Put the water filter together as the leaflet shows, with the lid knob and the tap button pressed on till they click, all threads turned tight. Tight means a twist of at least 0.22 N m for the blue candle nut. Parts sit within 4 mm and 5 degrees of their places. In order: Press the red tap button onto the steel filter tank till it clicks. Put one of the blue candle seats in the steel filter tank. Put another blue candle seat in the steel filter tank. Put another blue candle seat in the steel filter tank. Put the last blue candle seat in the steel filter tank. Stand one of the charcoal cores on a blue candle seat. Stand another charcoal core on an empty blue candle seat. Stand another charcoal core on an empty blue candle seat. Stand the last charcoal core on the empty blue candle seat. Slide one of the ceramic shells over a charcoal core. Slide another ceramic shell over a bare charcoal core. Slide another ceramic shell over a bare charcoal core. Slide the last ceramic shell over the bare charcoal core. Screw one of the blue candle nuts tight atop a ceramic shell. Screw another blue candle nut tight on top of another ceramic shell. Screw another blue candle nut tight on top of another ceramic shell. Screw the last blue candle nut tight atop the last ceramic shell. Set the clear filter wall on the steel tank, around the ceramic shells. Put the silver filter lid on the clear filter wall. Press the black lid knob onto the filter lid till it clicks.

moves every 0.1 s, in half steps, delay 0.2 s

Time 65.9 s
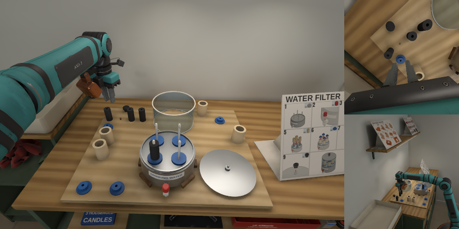C538 R439607409499600500589501455022

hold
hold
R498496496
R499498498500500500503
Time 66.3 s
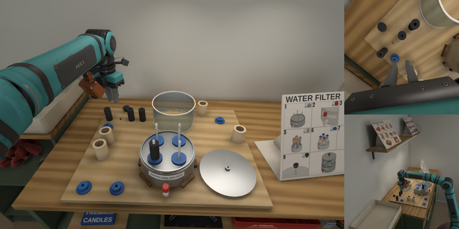C538 R441606407500600500588500453022

R489500506
R475504518500498500512
R459520533
R445542545500498500505
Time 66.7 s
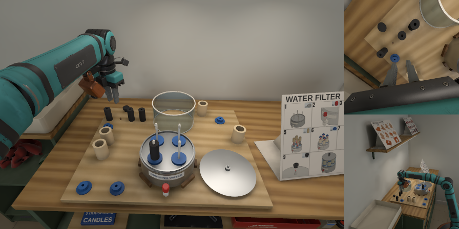C538 R440606408500600500588500453036

R437560553
R435566552502498499500
R444560545
R457548534
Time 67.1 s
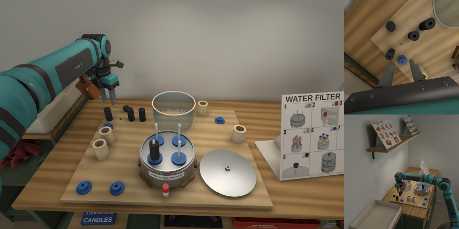C538 R432614416500600499589500454041

R474532520
hold
R492506502
hold
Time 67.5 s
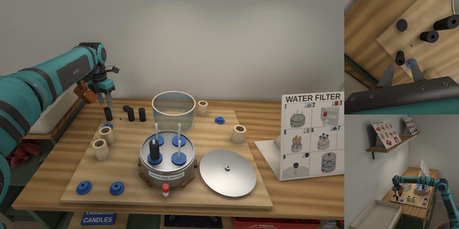C538 R426621420501600500589500455041

hold
hold
R499500498
R500514500
R500530500
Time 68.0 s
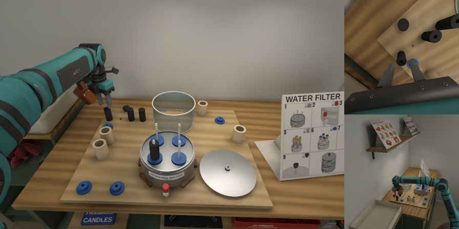C538 R426621420500600500589500455041

R500540500
R499542498
R499534498
R499524498
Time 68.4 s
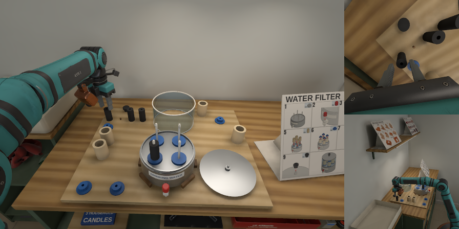C538 R426626421500600500589500455041

R499514498
hold
hold
R499498498500500500480
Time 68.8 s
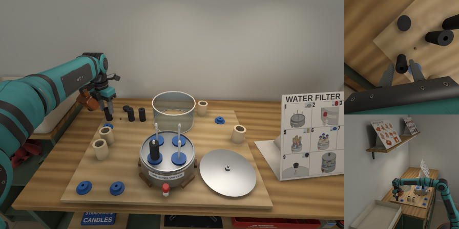C538 R426630421500600500589500455041

hold
hold
hold
hold
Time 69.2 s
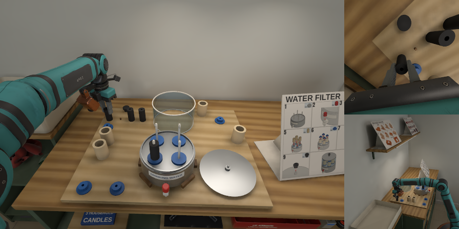C538 R426631421500600500589500455027

R498496496500500500492
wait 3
R499472498
R501442497
R508408489
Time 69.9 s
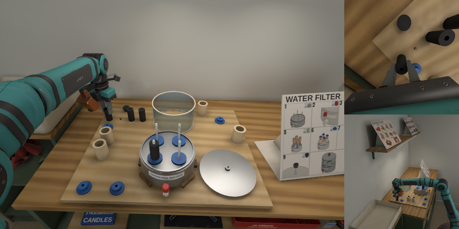C538 R426631421500600500589500455027

R520388478500504500500
R546394454500508500500
R573410431500512500500
R593428415500514500500
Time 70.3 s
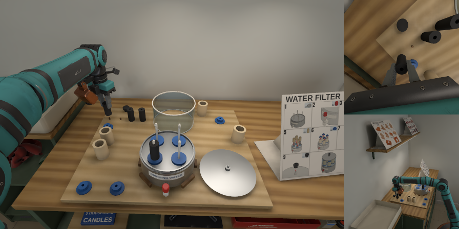C538 R428617419500600500589500454027

R602434407500516500500
R604440403500518500500
R604442402500518500500
R604442403500518500500
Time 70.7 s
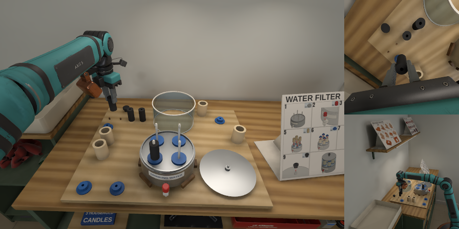C538 R442606407500600500585500447027

R606442402499518498500
R604442402499518498500
R604440402500516497500
R604440403500516497500
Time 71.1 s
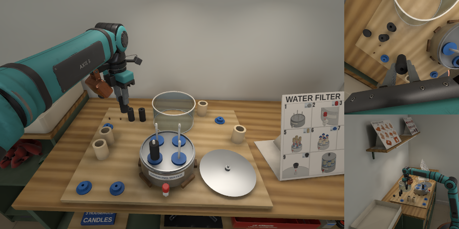C538 R459597392499600500579501439027

R603442402499516498500
R604450403499518498500
R597462408499516499500
R579486426500514500500
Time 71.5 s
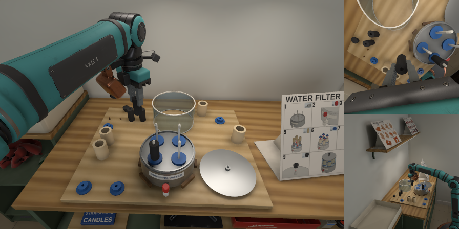C538 R475589377500600500574500433027

R554510447
R531516469
hold
hold
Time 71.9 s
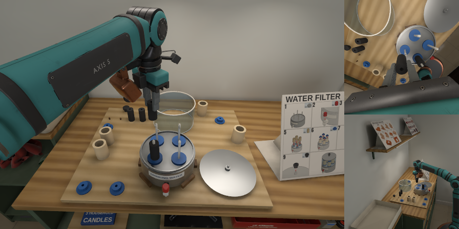C538 R487586367499600501569501428027

R500500497
hold
hold
R497504497
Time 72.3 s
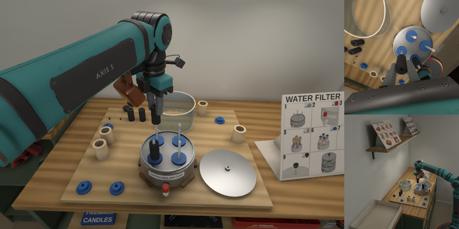C538 R489588365500600500569500427027

R497510497
R497512494
R498512496
hold
hold
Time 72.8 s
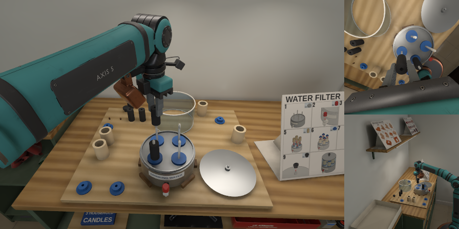C538 R488590365500600500569500427027

hold
hold
R497516497
R497538497
R499560499
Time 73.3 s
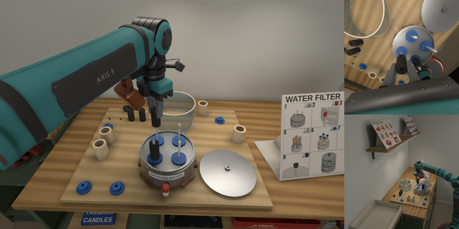C538 R488591365500600500569500427027

R499572499
R500572497
R498564496
R498548496
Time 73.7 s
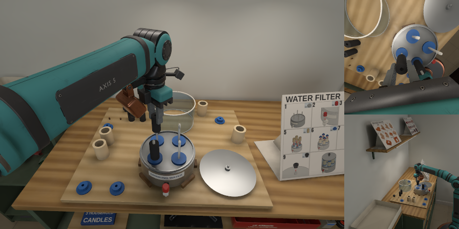C538 R488600365500600500569500427027

R497532497501500499514
R499516499
hold
hold
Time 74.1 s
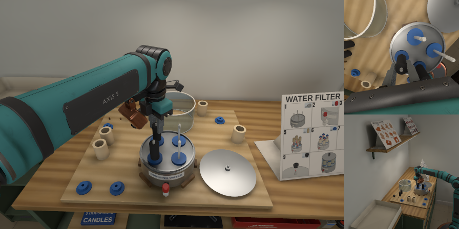C538 R488608365500600500569500427040

hold
hold
R498468496
R497438500
R490408510500502500500
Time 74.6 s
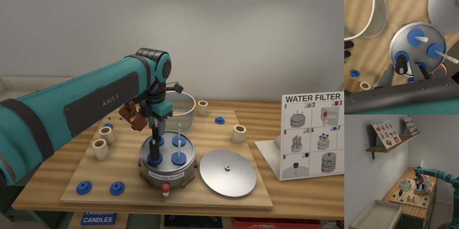C538 R488609365500600501569500427041

R479398525
R462422555500504500500
R443458584500504500500
R432500603500504500500
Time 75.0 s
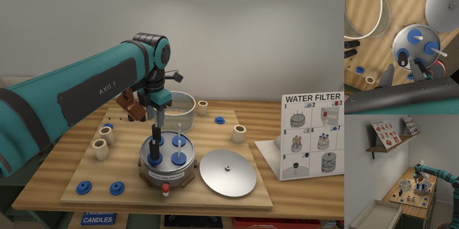C538 R487596367500600501568500427041

R426528608500504500500
R426546609500506500500
R427556606
R426560605500504500500
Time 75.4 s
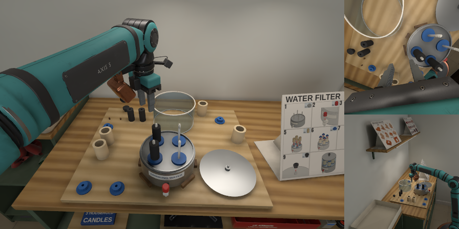C538 R477595383500600500566500425041

R427562606502504501500
R427562606502504501500
R428564604502506501500
R431564601
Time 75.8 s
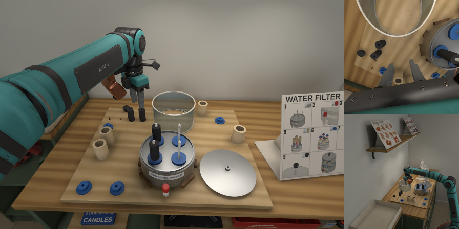C538 R466605400501600500564499423041

R438562591
R453558568502502501500
R469552542
R483536518
